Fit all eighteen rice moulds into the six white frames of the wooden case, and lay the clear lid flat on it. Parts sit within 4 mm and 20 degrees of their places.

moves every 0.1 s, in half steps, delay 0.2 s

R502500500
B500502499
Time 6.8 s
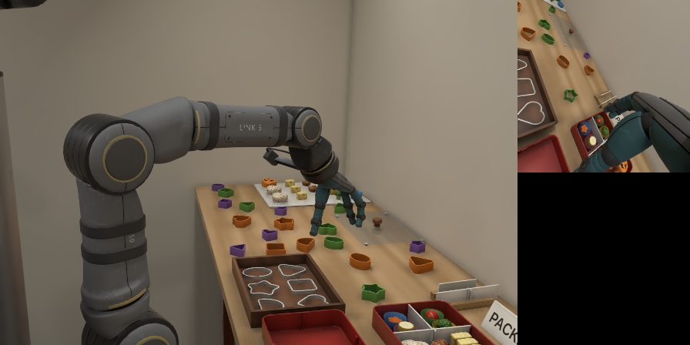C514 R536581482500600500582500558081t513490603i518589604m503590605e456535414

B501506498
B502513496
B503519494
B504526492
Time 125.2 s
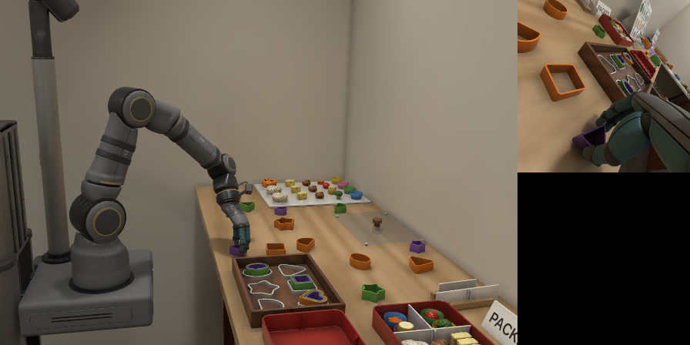C514 R490632584500600500540500408032t513514605i518558606m503560606e429539565

R500482500i500496499m500498500
R502462498m500497499
R504442496
R514432484500510500500
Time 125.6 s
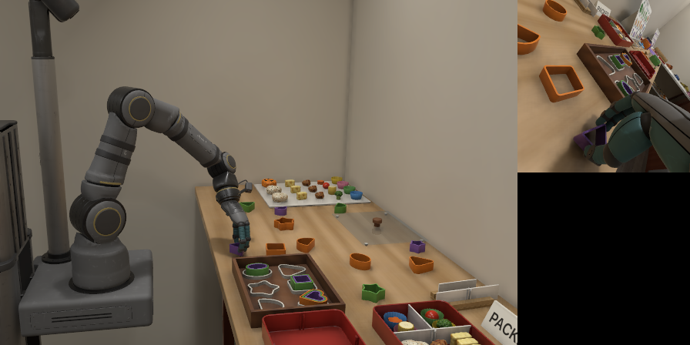C514 R490630584500600500540500408030t513517604i518558605m503561605e428539565

R532432464500522500500
R549446447500534500500
R559468439500538500500
R559486437500540500500
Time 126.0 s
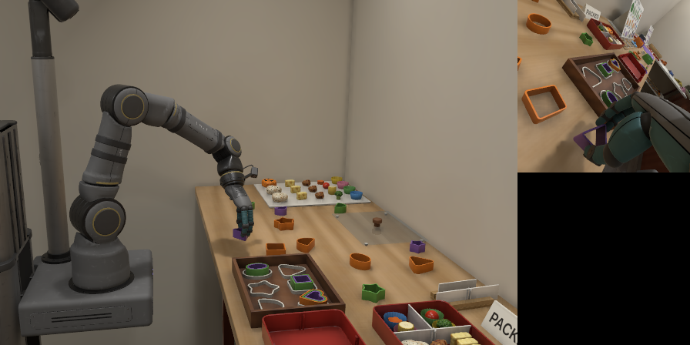C514 R494618580500600500532500405030t513517604i518558605m503561605e425538562

R561496435498542500500
R559500435498542500500
R561502435500540500500
R559502437500540498500
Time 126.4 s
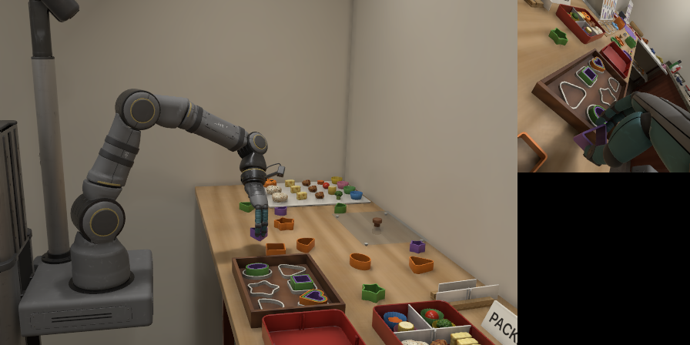C514 R505615568500600500506500400030t513517604i518558605m503561605e432540563

R559504435500540498500
R555512441500538498500
R549522449500532500500
R534528464500524500500
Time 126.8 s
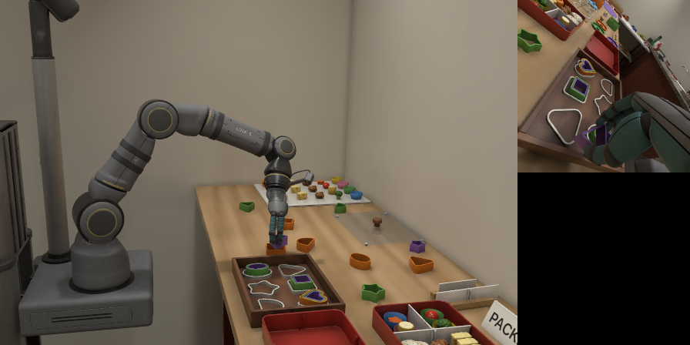C514 R516616555500600500477500403030t513517604i518558605m503561605e446548564

R520528478
R508522490500506498500
hold
hold
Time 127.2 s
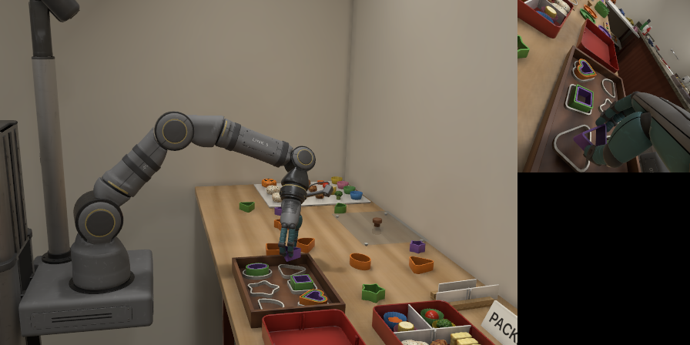C514 R521621550500600500467500406030t513517604i518558605m503561605e452553564

hold
hold
R500510500498496500500
R500520500498494500500
R500530500498492500500t501506499i499496499
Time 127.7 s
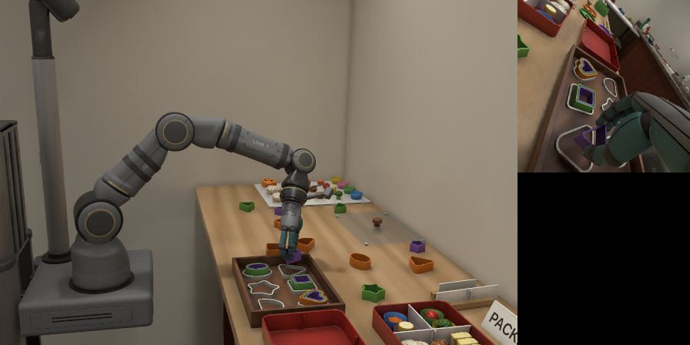C514 R521622550501600500466500406030t513517604i518558605m503561605e453553564

R500530498
R500526498
R500520498
R500514500
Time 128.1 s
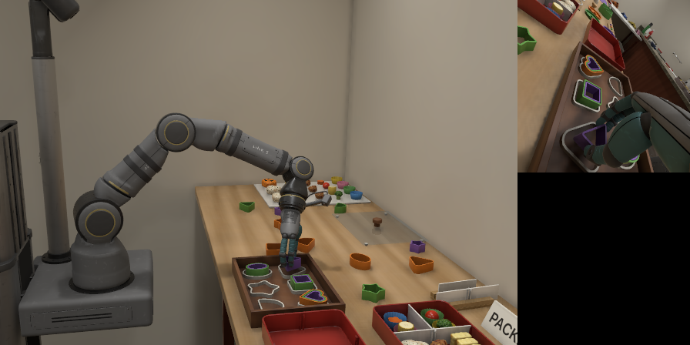C514 R521627550501600499470499405030t513517604i518558605m503560605e453554565

R500508500
hold
hold
R500500498
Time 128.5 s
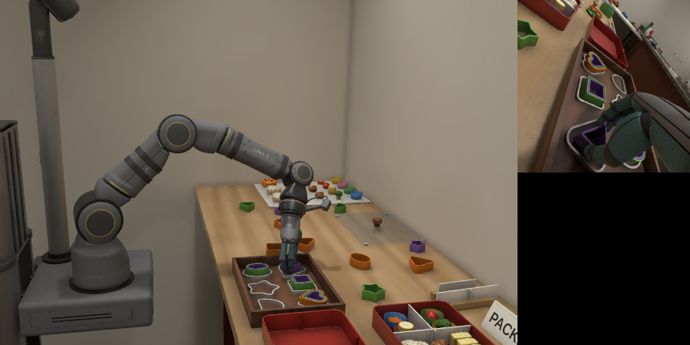C514 R521629550501600499470499405030t513517604i518558605m503560605e454554565

hold
hold
Rt500503500i500498500m501498500
Rt499500500i500499500m500500501
Rt500499500i500501500m500501500
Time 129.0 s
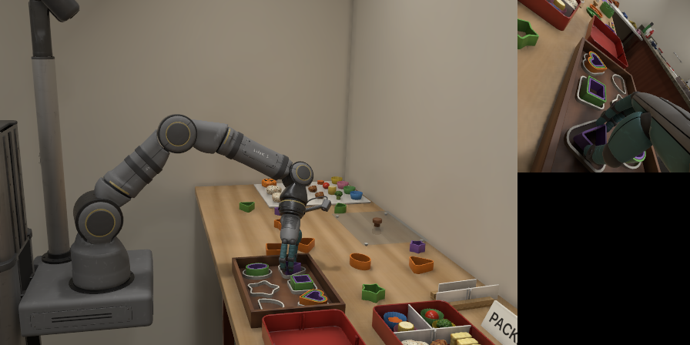C514 R521630550501600499470499405030t513516604i518558605m503561605e454555565

Rt500499500i500502500m500502500
Rt500498500i500503500m500503500
Rt500497500i500503500m500503500
Rt500494500i500509500m500506500
Rt500496500
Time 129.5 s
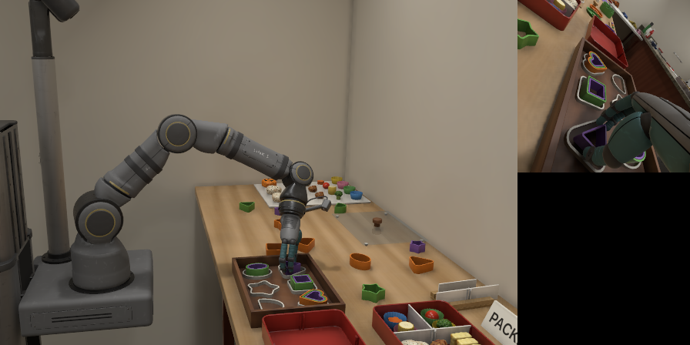C514 R521630550501600499470499405035t513514604i518561605m503563605e454555565

hold
hold
hold
hold
R500492500
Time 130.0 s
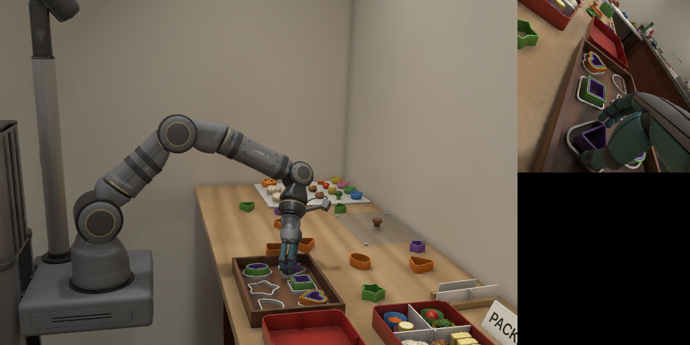C514 R521630550501600499470499405046t512510604i518569605m503569605e454555565

R500480500
R498464508500496500500
R496450522500492500500
R489448550500486500500e476480502
R481458584500476502500
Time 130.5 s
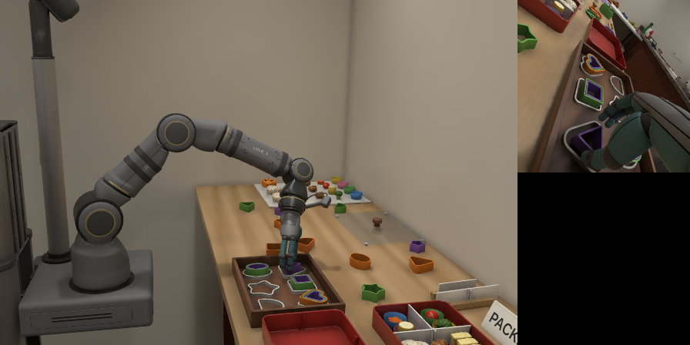C514 R521625551501600499471499404046t512510604i518569605m503569605e452553565

R475476610500468502500
R473492622502464502500
R475506614502468500500
R479518596502474500500
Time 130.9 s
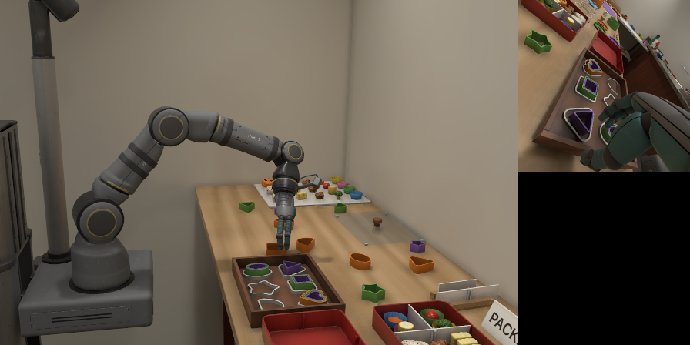C514 R518619567500600499487499401046t512510604i518569605m503569605e447550569

R485524568500480500500
R492526540
R496520516502494500500
R498512504
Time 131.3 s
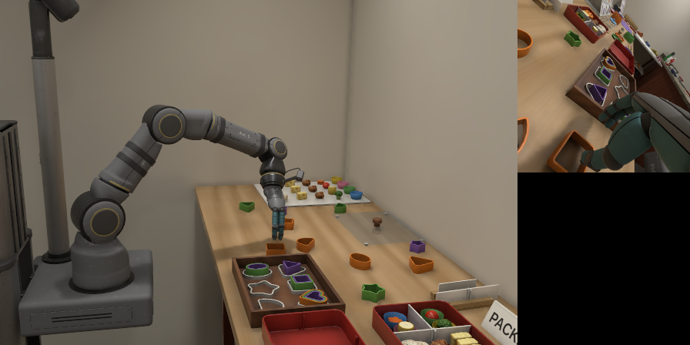C514 R514621583500600500502499400046t512510604i518569605m503569605e445550573

R500504500
hold
hold
R500508498t500495500i500505500m501505500
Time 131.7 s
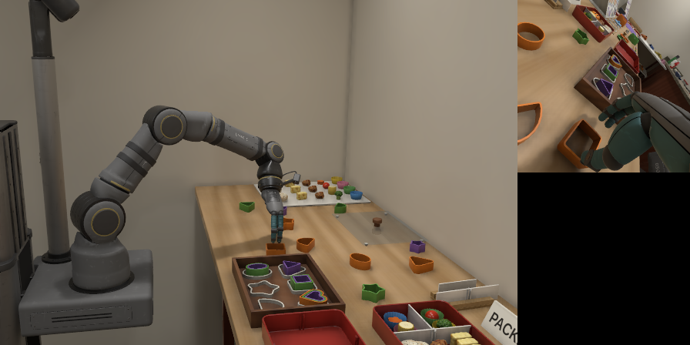C514 R514624585500600500505500400046t512510604i518569605m503569605e446551574

R500518498t500493500i500507500m501507500
R500530498500502502500
R500534500
R500532498
R500524498
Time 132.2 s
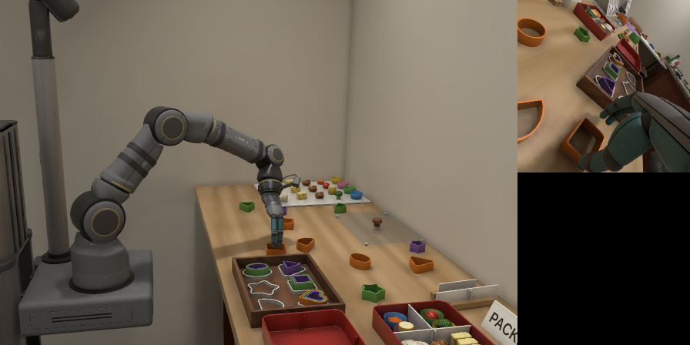C514 R514627585500600500504500400058t512504604i518575605m504575605e446552574

R500512498
hold
hold
R500500498
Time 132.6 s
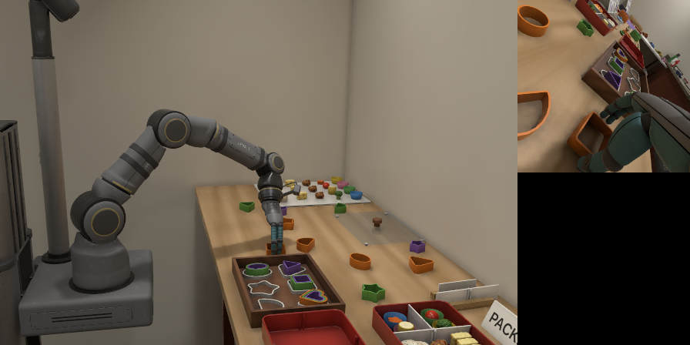C514 R514632585500600500504500400060t512503604i518576605m504576605e448553575

hold
Rt500504500i500497500m500497500
Rt500506500i500495500m500495500
hold
Rt500505500i500495500m500495500
Rt500505500i500495500m500495500
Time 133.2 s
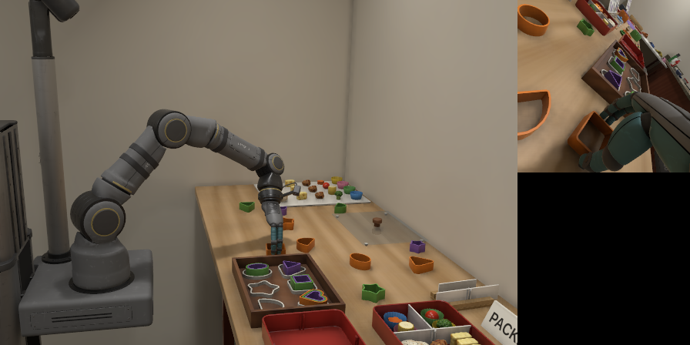C514 R513632585500600500504500400052t512507604i518572605m504572605e448553575

Rt501500500i500495500m500495500
Rt500502500i500499500m499500500
Rt500508500i500498500m500500499
R502498500
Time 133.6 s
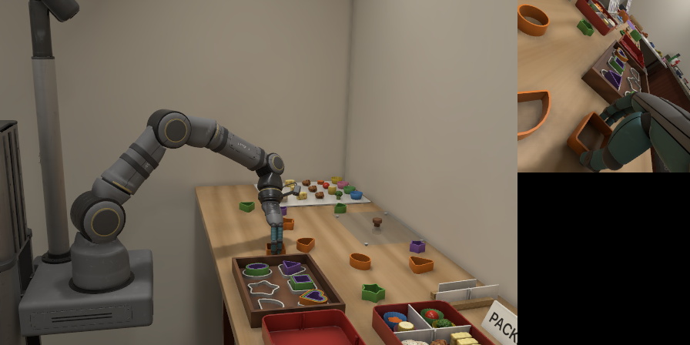C514 R513632585500600500504500400048t513508604i518568605m504568606e448553575

R500488500i500497500m500498500
R500476498i500496500m500497500
R500456496
R504440488
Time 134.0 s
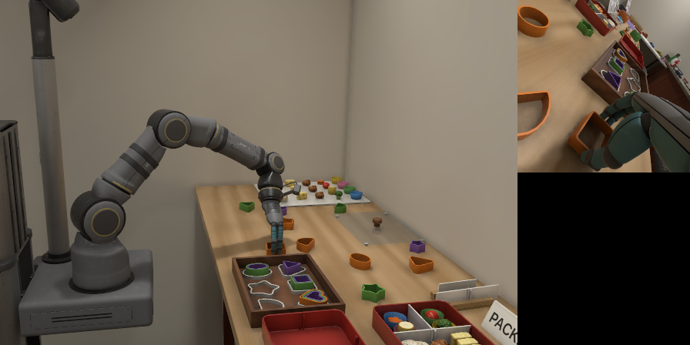C514 R513630585500600500504500400047t512510605i518569606m504570605e447553575

R510430464500498500500
R517434436500496500500
R521452412500494500500
R523472400500492500500
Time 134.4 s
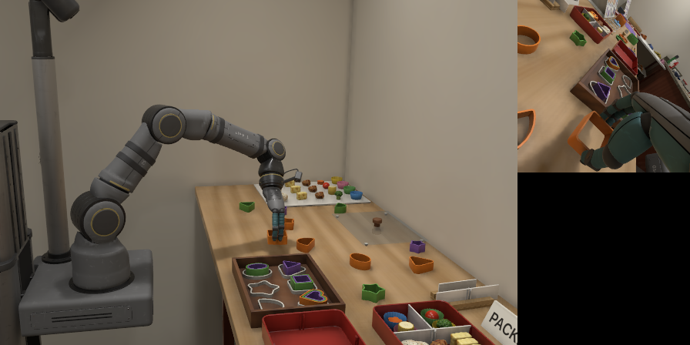C514 R515619580500600500505500400046t512510605i518569606m504570605e444549571

R525488392498492500500
R527496390498492500500
R527500390500492500500
R527500390500492500500
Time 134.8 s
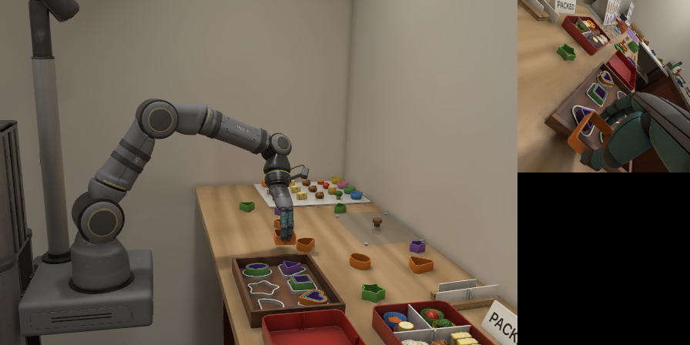C514 R519615561500600500510500400046t512510605i518569606m504570605e442545564

R527504390500492500500
R525508394500492498500
R521520410500494498500
R517526430500494498500
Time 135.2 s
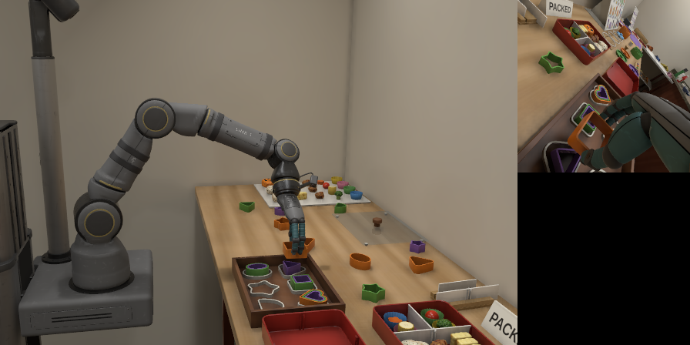C514 R524616541499600500515500401046t512510605i518569606m504570605e443545559

R511530456
R506524478
R502516492
hold
